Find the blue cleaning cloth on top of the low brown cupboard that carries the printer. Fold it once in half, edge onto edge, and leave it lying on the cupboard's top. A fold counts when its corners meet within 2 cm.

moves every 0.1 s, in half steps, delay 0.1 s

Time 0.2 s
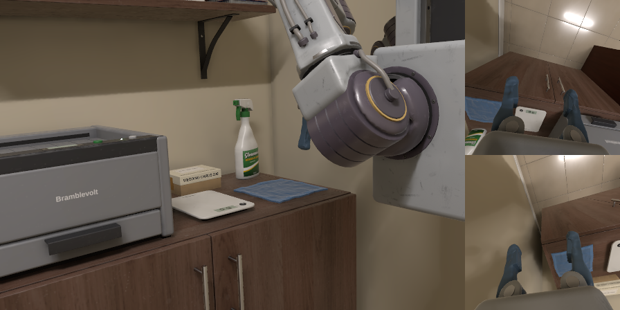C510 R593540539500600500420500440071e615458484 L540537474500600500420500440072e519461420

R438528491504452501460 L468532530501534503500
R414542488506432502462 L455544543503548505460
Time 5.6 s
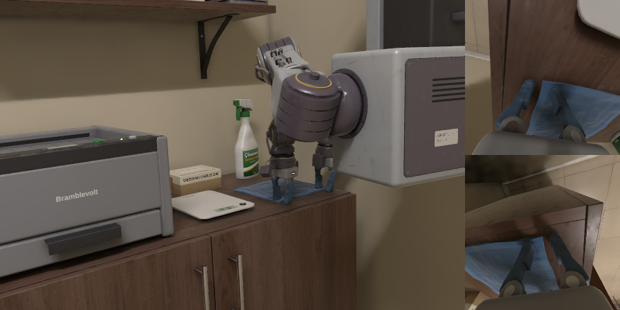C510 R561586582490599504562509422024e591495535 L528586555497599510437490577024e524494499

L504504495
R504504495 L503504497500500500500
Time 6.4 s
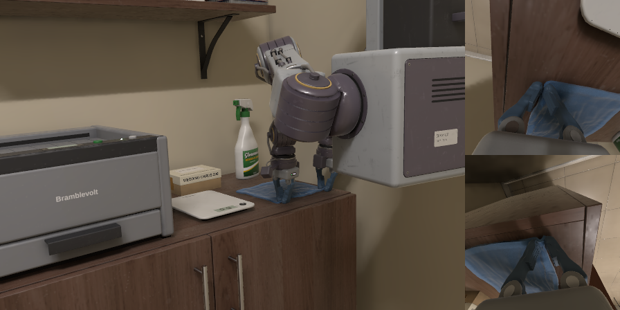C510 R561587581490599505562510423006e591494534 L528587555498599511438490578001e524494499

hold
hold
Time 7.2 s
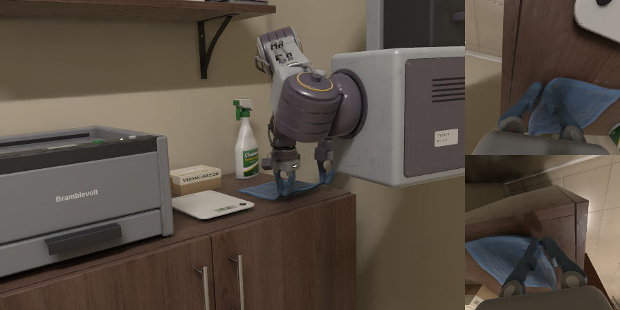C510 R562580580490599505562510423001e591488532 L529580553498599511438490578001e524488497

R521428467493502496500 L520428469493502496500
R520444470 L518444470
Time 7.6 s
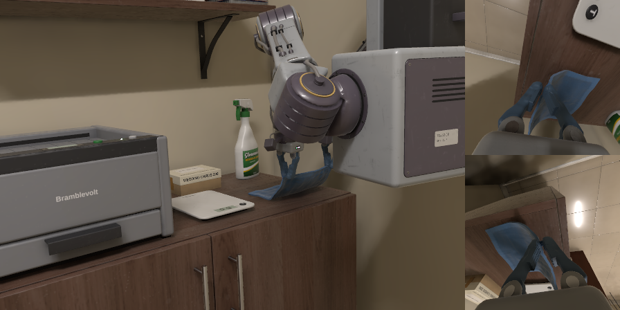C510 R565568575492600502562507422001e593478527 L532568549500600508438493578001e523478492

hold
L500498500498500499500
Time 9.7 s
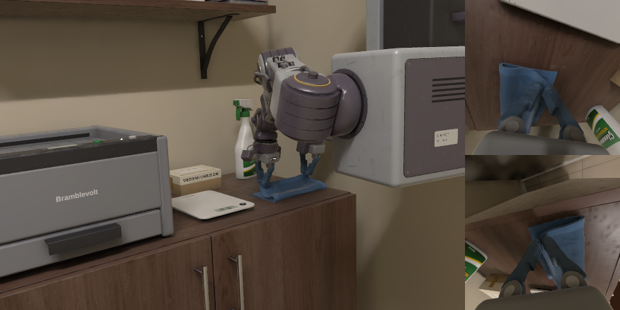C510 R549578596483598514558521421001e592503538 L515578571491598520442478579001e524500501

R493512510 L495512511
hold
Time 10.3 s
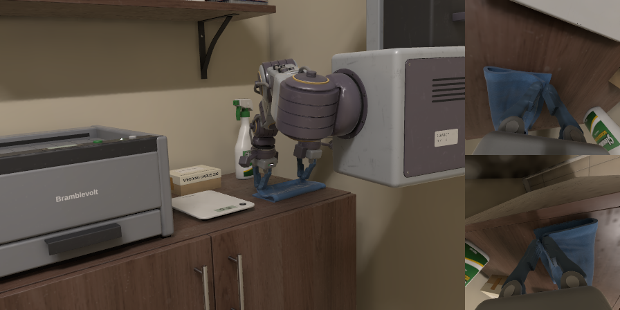C510 R548581599481597516558524422001e592508539 L514581574489597523443475578001e524504502

R500500500500500500525 L500500500500500500525
R500498500 L500498500
R500492500 L500492500
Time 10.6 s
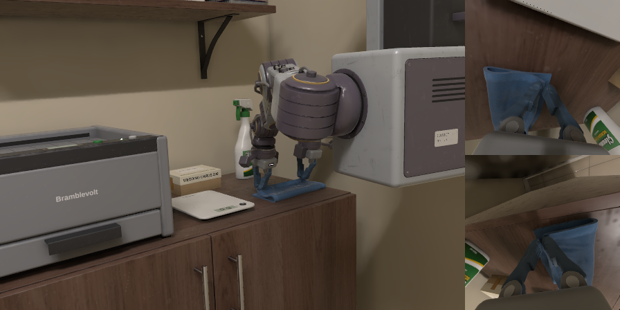C510 R548581599481597517558524422001e592508539 L514581574489597523443475578001e524504502

R502482501502500501500 L500482500
R504468495 L504468495
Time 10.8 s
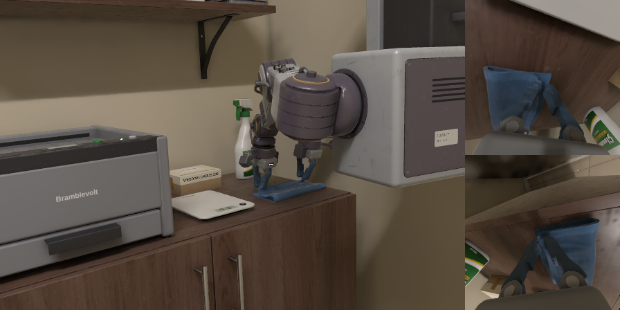C510 R548581599481597516558524422009e592508539 L514581574489597523443475578007e524504502

R510450488 L510452488
R519438472498500499500 L519438472499500497500
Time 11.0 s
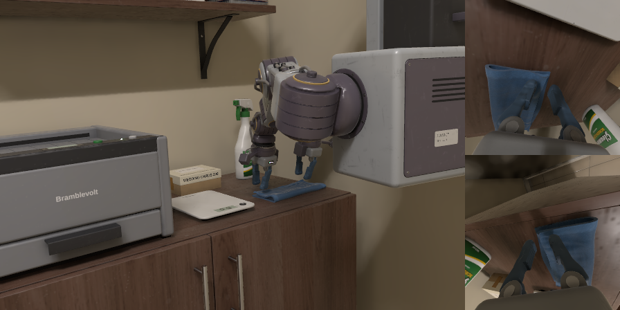C510 R548579599481597517558525422026e592506539 L514579573489597523443475578023e524503502

R533428456493500496500 L533428456495500496500
R547428437490500493500 L547428437490500493500
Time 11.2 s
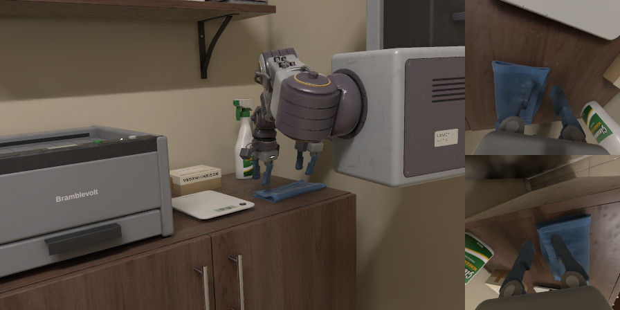C510 R549574597481597517558525422026e592500537 L515574572489597523443475578026e524497500

R558432420485500489500 L558432420487500490500
R563444413483500486500 L563444413483500488500e497416455
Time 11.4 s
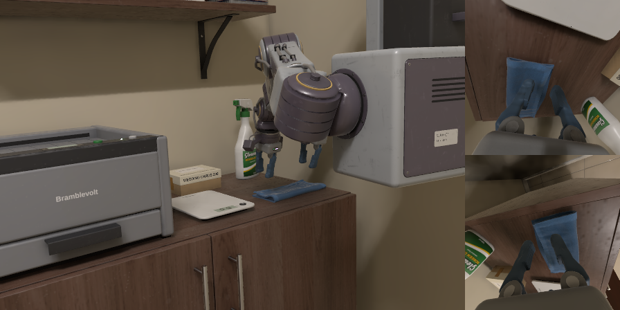C510 R552568593482597515558523422026e592491535 L518568568490597522442477578026e525489498

R560456414483500486500 L560456414483500488500
R549470431485500489500 L549468431485500489500
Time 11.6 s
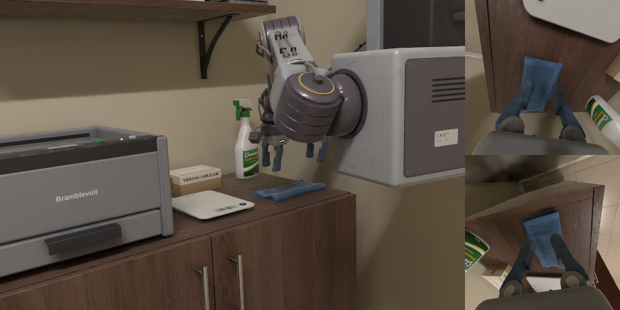C510 R557563586485598512558518421026e593483530 L523563561493598518442482579026e525482494

R530482457
L514492481
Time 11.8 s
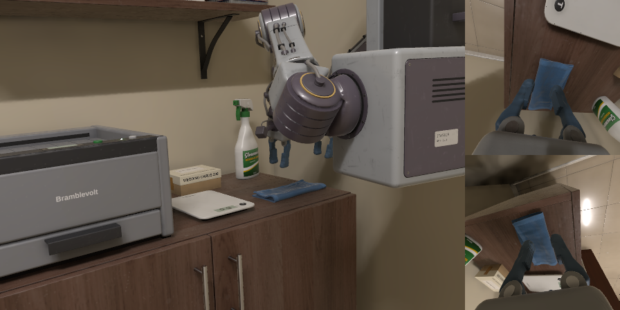C510 R561560580488599508559513420026e594477526 L527560555496599514441487580026e524477491

hold
hold
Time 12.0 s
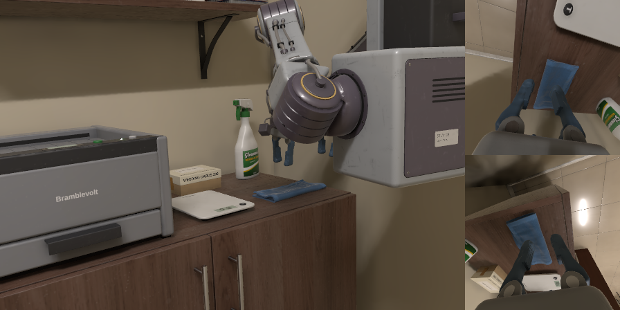C510 R563559578490599506559511420026e594475525 L529559553498599512441489580026e524476490

hold
R491512514503500503474
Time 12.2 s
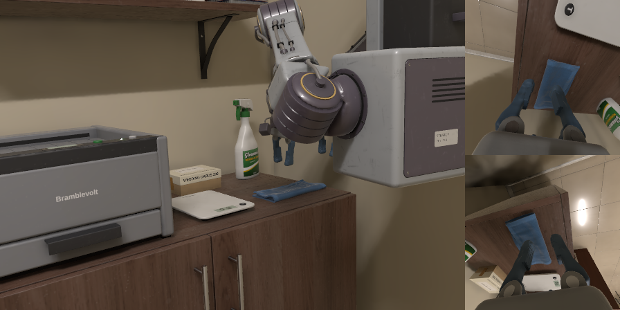C510 R563559578490599505559510420026e594475525 L529559553498599511441490580026e524476490

R480526530507500504500
R468542551510500507500
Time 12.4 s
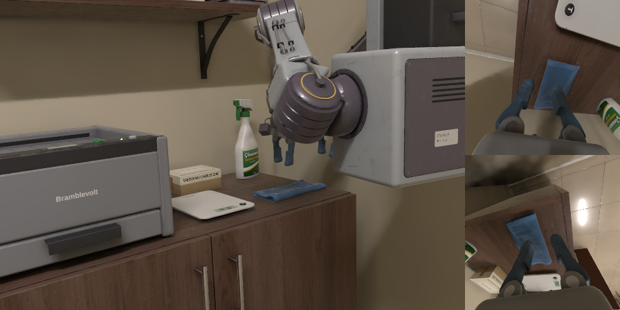C510 R563560579489599506559511420026e594476525 L529559553498599511441490580026e524476490

R458554562513500510500
R453562571515500511500
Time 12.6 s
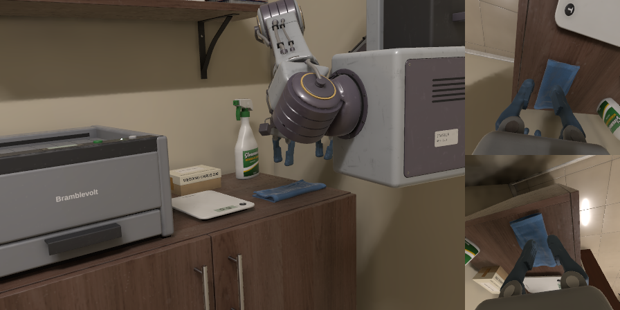C510 R560563582488599508559514420012e594479528 L529559553498599511441490580026e524476490

R450566573517502512500
R453564569517502512500
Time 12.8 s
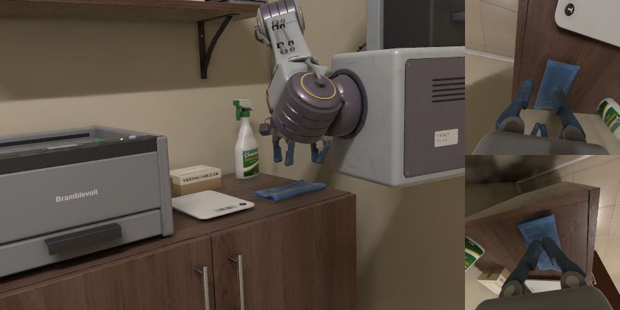C510 R556568588485598512559519421000e593485531 L529559553498599511441490580026e524476490

R457560564515502511500
R462554555513500510500
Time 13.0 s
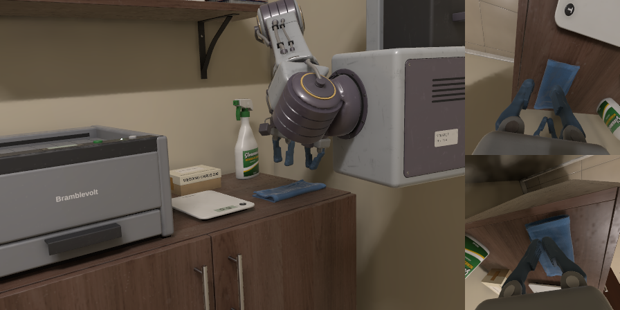C510 R552574593482597516557524422000e592492535 L529559553498599511441490580026e524476490

R468550549512500508500
R473544540
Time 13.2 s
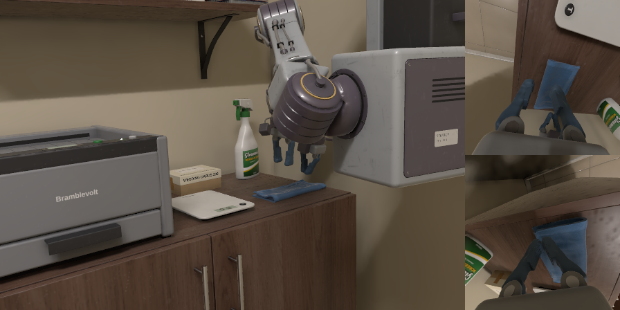C510 R549578598480596519557528422000e592500537 L529559553498599511441490580026e524476490

R477538533507500504500
R484530524505500504500
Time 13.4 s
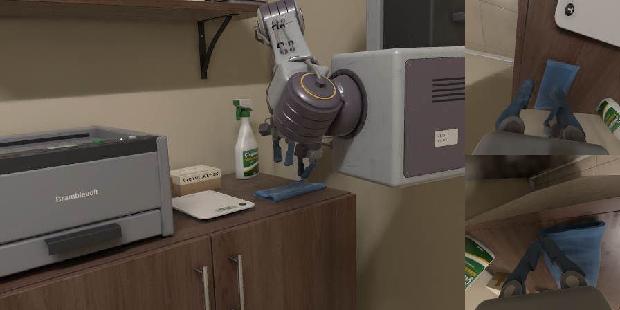C510 R547581601478595521556530423000e592506539 L529559553498599511441490580026e524476490

R488524517
hold
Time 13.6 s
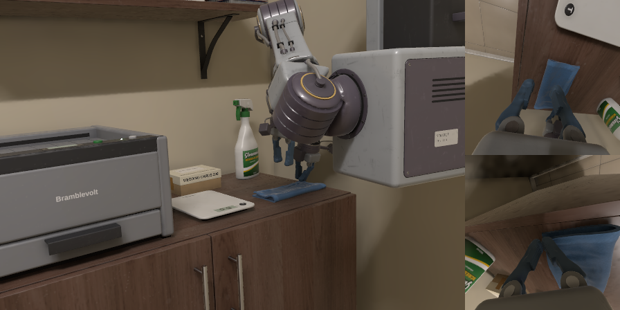C510 R546584603478595522556531423000e592513540 L529559553498599511441490580026e524476490

hold
hold
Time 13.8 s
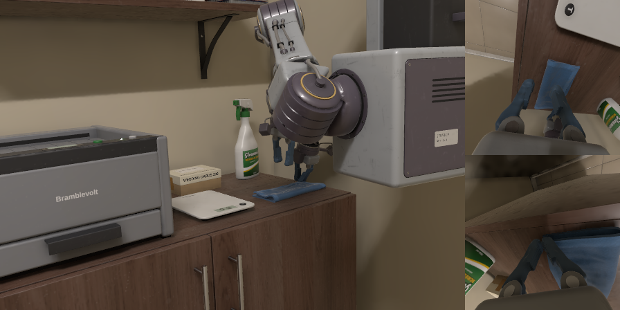C510 R546585603477595523556532424000e593516540 L529559553498599511441490580026e524476490

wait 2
R499502502
hold
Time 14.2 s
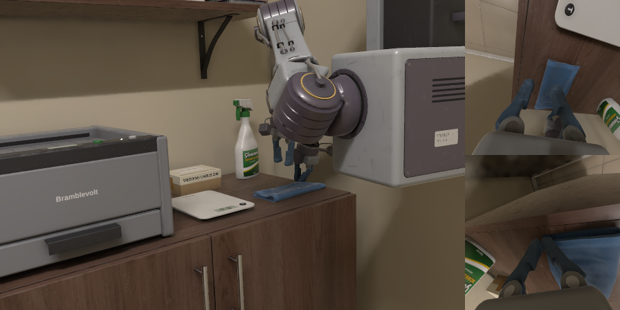C510 R545585604477595523556532424000e593517540 L529559553498599511441490580026e524476490

R500496500
R501486498
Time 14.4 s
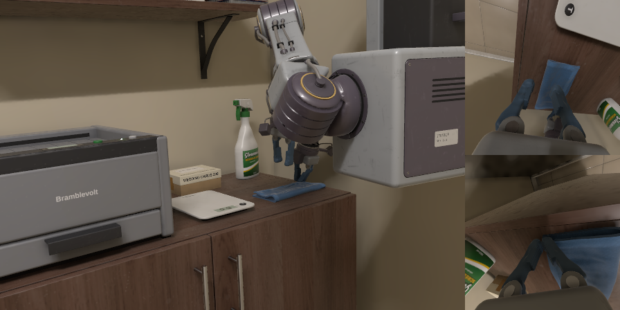C510 R545585604477595523556532424000e593517540 L529559553498599511441490580026e524476490

R503472497
R504460493498500499500
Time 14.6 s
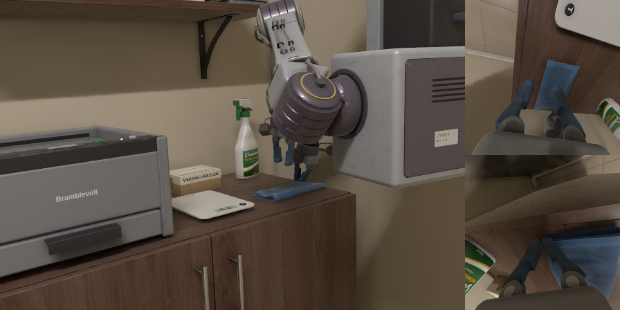C510 R545584604477595523556532424000e593516540 L529559553498599511441490580026e524476490

R511452485495500496500
R515448479492500493500
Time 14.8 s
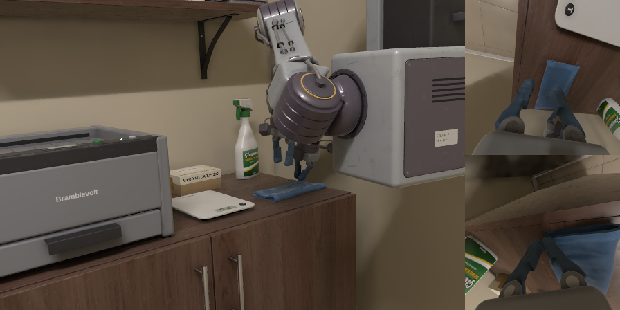C510 R546582603477595523556532424000e593513540 L529559553498599511441490580026e524476490

R518454474490500493500
R518462474490500493500
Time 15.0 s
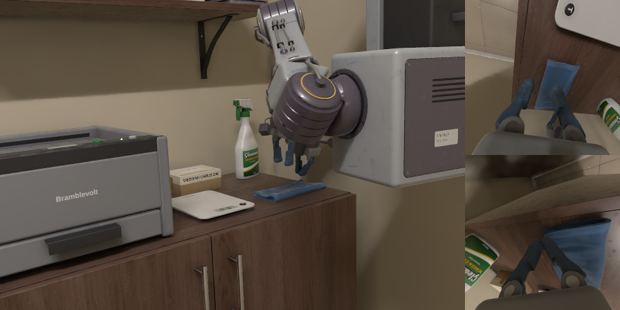C510 R547578602478595522556530423000e592507539 L529559553498599511441490580026e524476490

R515476479
hold
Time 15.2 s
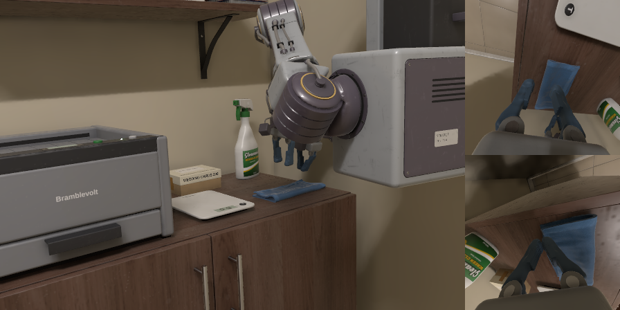C510 R548574600480596519557527422000e592503538 L529559553498599511441490580026e524476490

hold
hold
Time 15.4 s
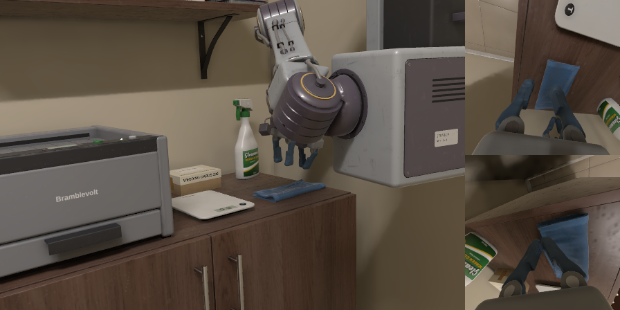C510 R549573599481597518557525422000e592500538 L529559553498599511441490580026e524476490

hold
R507484490498500499526
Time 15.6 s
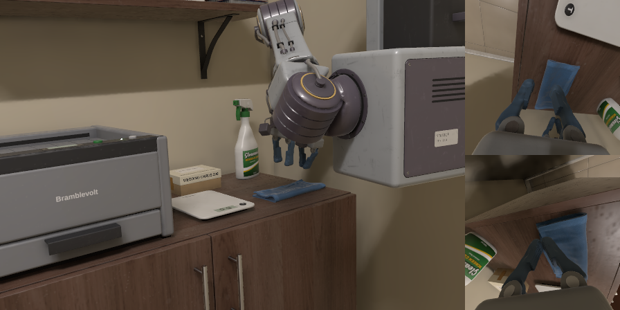C510 R549573598481597517557525422000e592500538 L529559553498599511441490580026e524476490

R518468476
R531452455495500496500
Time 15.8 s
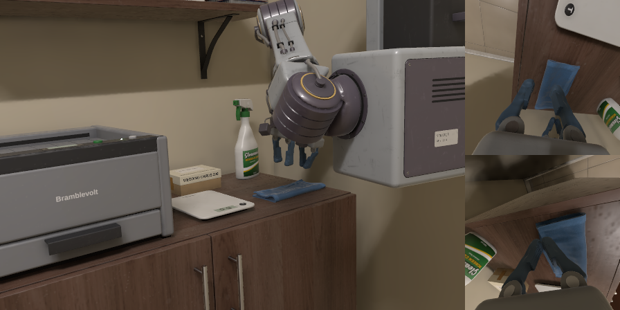C510 R550572598481597517557525422001e593500538 L529559553498599511441490580026e524476490

R542446438492500493500
R551446424488500490500
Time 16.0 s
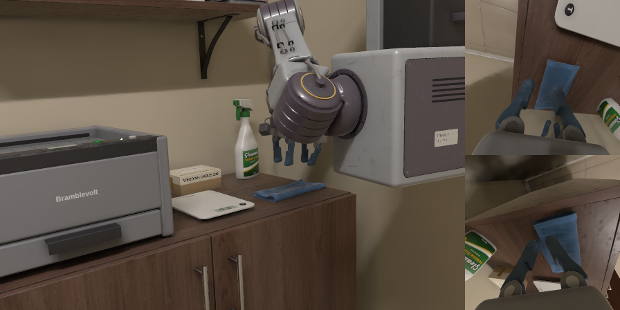C510 R552568594482597516557524422016e593494536 L529559553498599511441490580026e524476490

R555452417485500489500e515410452
R552464420483500488500
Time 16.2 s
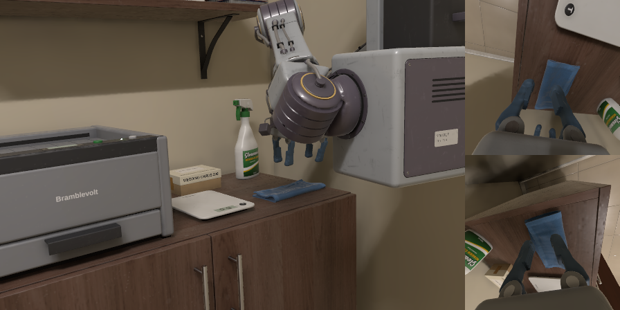C510 R556564588484598514558520421026e593486532 L529559553498599511441490580026e524476490

R545474430483500488500
R529486453
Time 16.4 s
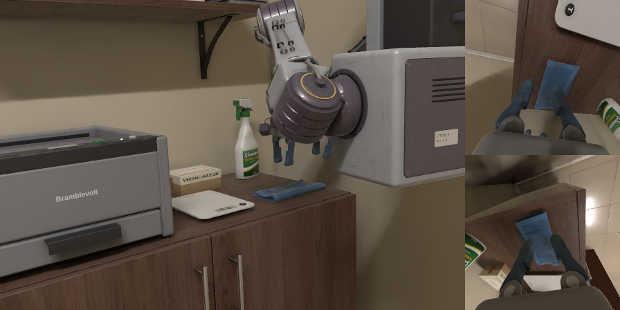C510 R560561582487599509558515420026e594479528 L529559553498599511441490580026e524476490

hold
hold
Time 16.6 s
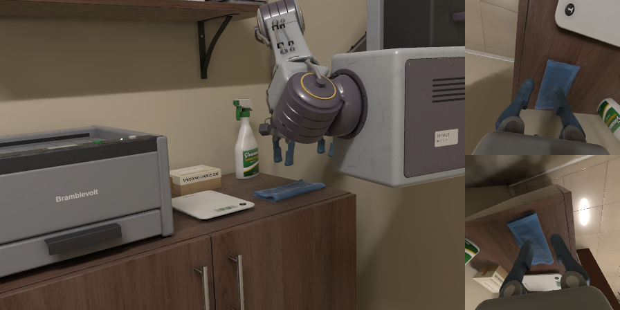C510 R563559578489599506558511420026e595476526 L529559553498599511441490580026e524476490

hold
hold
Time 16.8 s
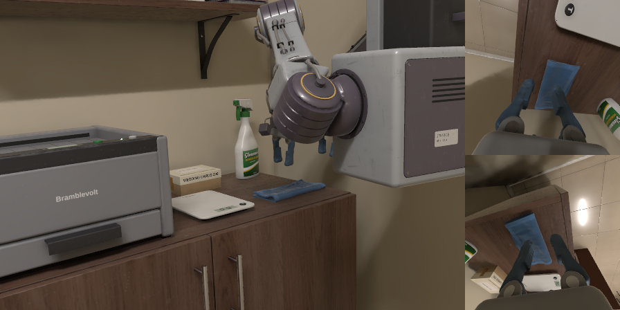C510 R563559578490599505559510420026e595475525 L529559553498599511441490580026e524476490

hold
hold
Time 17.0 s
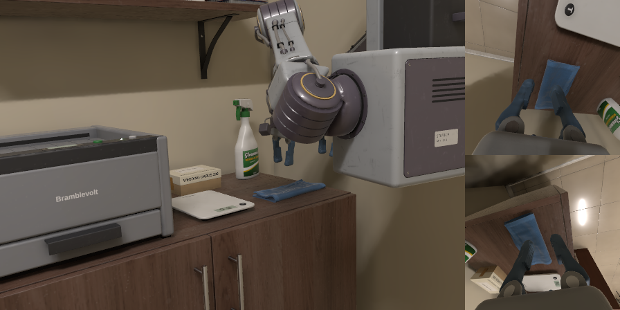C510 R563559578490599505559510420026e595475525 L529559553498599511441490580026e524476490

hold
hold
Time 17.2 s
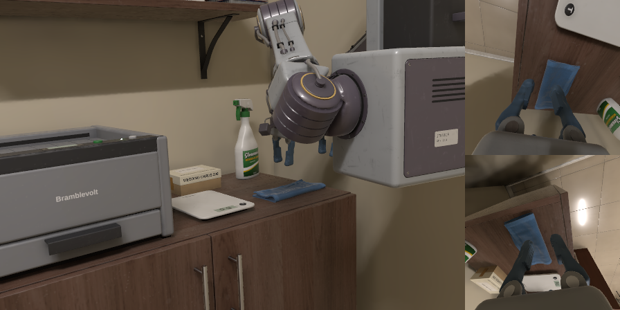C510 R563559578490599505559510420026e595475525 L529559553498599511441490580026e524476490

hold
hold
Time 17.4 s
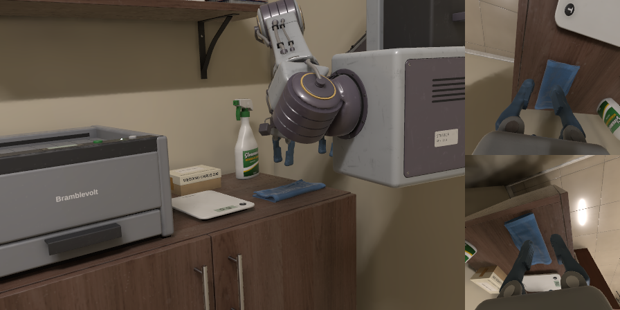C510 R563559578490599505559510420026e595475525 L529559553498599511441490580026e524476490

done
